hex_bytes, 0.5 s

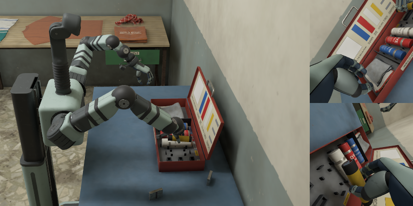R 139 1019 1375, 25 96 15, -2 -14 99, 21, tips 13 21 104, 18 54 105, 3 55 105, -11 54 101. L -29 907 1709, 9 100 -1, -99 9 9, 23, tips 13 -21 104, 18 -57 105, 3 -57 105, -11 -57 103. Base. Camera 1132, 1 52 86, 100 -3 0

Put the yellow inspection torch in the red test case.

8988B1A2B800800800EDC7EE7FE8018008008008008008008008008008047FD800800800800B72800800800800800800800800800800800800800800800
